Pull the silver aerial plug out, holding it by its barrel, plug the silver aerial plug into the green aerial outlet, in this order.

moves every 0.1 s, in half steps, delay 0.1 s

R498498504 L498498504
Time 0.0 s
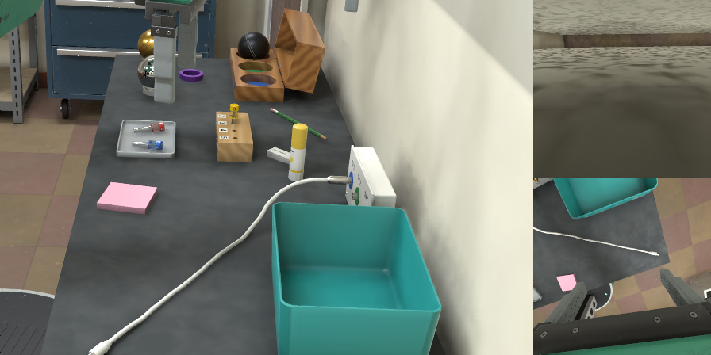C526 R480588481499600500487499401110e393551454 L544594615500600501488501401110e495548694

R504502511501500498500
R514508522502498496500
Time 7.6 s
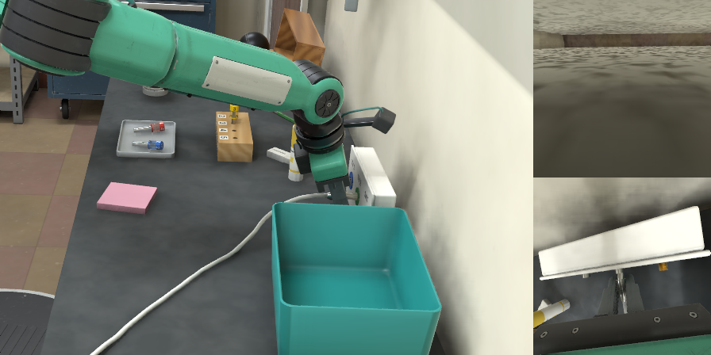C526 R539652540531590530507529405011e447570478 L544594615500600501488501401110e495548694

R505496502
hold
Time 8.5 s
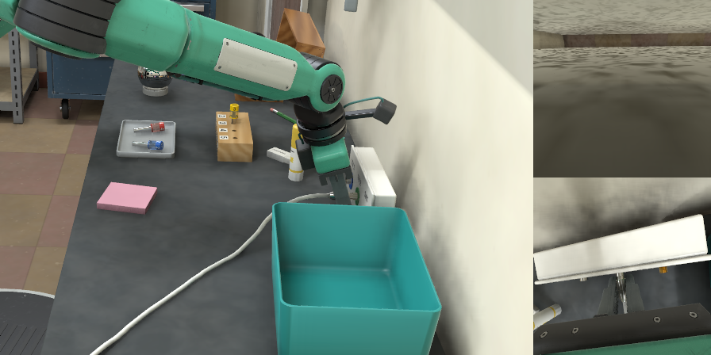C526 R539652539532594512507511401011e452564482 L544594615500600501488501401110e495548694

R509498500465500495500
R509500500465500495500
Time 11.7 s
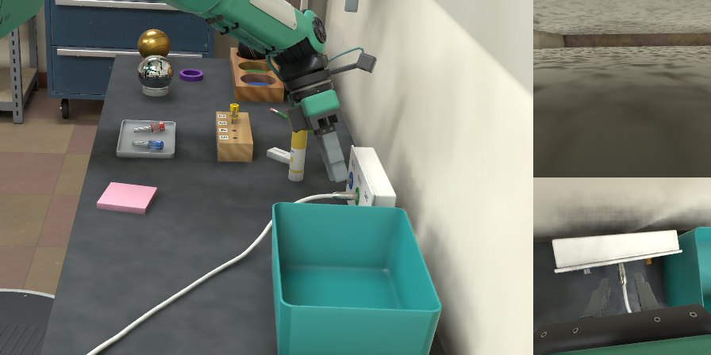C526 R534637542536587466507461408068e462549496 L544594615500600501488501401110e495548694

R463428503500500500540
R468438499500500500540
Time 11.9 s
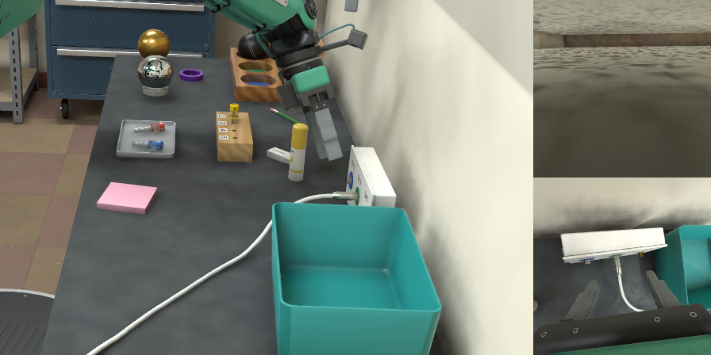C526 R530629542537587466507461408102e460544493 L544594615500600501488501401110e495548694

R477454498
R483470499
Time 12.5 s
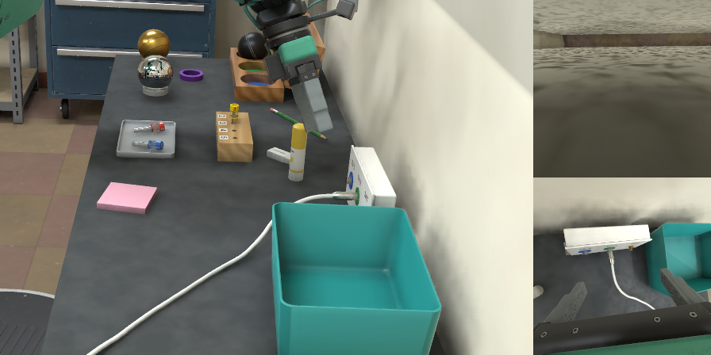C526 R528624541536587466507461408110e457540491 L544594615500600501488501401110e495548694

hold
hold
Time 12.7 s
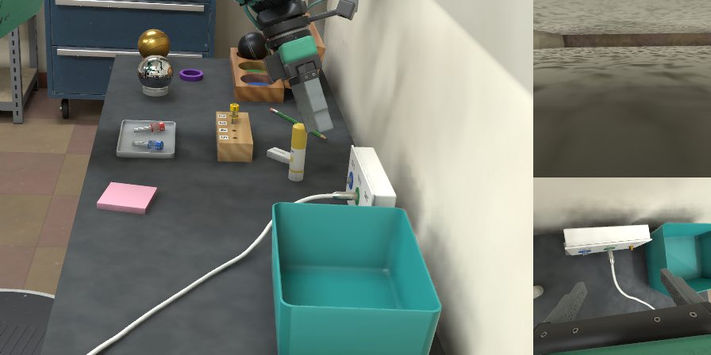C526 R528624541536587466507461408110e457540491 L544594615500600501488501401110e495548694

hold
hold
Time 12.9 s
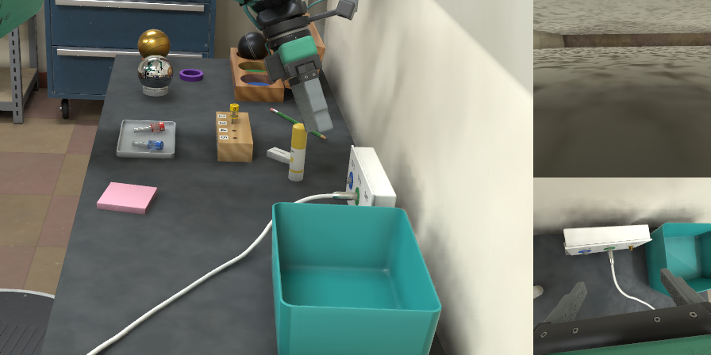C526 R528624541536587466507461408110e457540491 L544594615500600501488501401110e495548694

hold
hold
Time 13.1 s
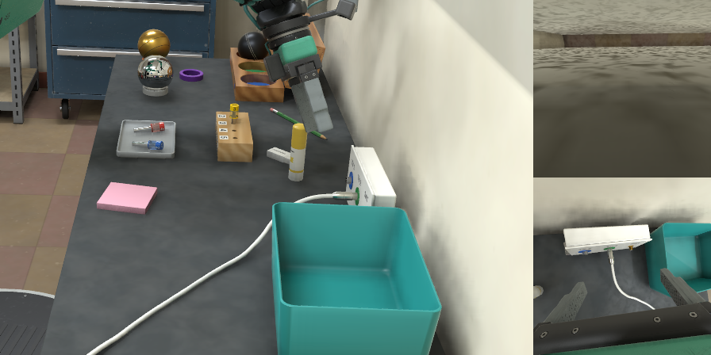C526 R528624541536587466507461408110e457540491 L544594615500600501488501401110e495548694

done
